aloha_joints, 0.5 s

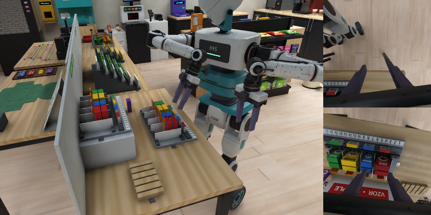R joints 101 3 -95 103 -101 96 121, 427 18 172, 38 -16 -91, 38 93 0, 64. L joints 95 82 -87 129 95 -96 -147, 330 340 162, 0 0 -100, 24 97 0, 67. Torso joints 397. Base. Camera 1125 733 706, -56 -67 -49, -76 65 -3
[1.656, 1.432, -1.513, 2.253, 1.667, -1.673, -2.560, 0.52, 1.770, 0.056, -1.666, 1.804, -1.759, 1.671, 2.120, 0.50, 0.397, 0.000, 0.000, 0.000]

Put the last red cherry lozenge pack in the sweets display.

[1.656, 1.431, -1.514, 2.252, 1.666, -1.672, -2.560, 0.52, 1.724, 0.230, -1.443, 1.824, -1.391, 1.692, 2.008, 0.82, 0.397, 0.000, 0.000, 0.000]
